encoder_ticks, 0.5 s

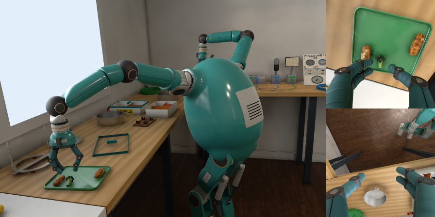R joints 21 127 9 107 -54 83 95, 398 -388 244, 8 3 -100, -34 94 0, 70, tips 0 -44 146, 12 43 147, -12 43 147. L joints 75 119 -134 46 -16 68 143, 67 833 67, -1 0 -100, -70 -72 0, 34, tips 0 26 146, 12 -25 146, -12 -25 147. Torso joints 437. Base. Camera -839 1177 507, 71 -66 -26, -69 -72 -7
2283,3489,2147,3265,1437,2993,3127,70,0,-44,146,12,43,147,-12,43,147,2905,3404,525,2571,1867,2822,3675,34,0,26,146,12,-25,146,-12,-25,147,437,0,0,2048

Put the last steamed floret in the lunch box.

2286,3488,2146,3265,1436,2995,3127,70,0,-44,146,12,43,147,-12,43,147,2803,3334,464,2576,2056,2771,3623,34,0,26,146,12,-25,146,-12,-25,147,436,0,0,2048
